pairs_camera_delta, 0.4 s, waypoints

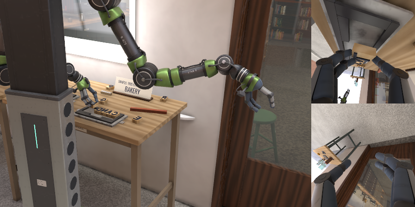R 449 11 1372, 54 81 23, -56 14 82, 57, tips 0 -38 146, 12 37 146, -12 36 147. L -349 -8 1868, 51 86 6, 35 -27 90, 41, tips 0 30 145, 12 -32 147, -12 -25 146. Base. Camera 795, 3 -92 -39

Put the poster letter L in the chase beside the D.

R: position x=+0 y=+0 z=+0 grip=-1 thumb thumb_x=+0 thumb_y=+0 thumb_z=+0 index index_x=+0 index_y=+0 index_z=+0 middle middle_x=+0 middle_y=+0 middle_z=+0 | L: position x=+1 y=+21 z=+10 rotation rx=-1.4 ry=+1.1 rz=-0.1 grip=-14 thumb thumb_x=+0 thumb_y=-6 thumb_z=-1 index index_x=+0 index_y=+9 index_z=-1 middle middle_x=+0 middle_y=+0 middle_z=+0 | base forward=+0 left=+0 turn_left=+0.0
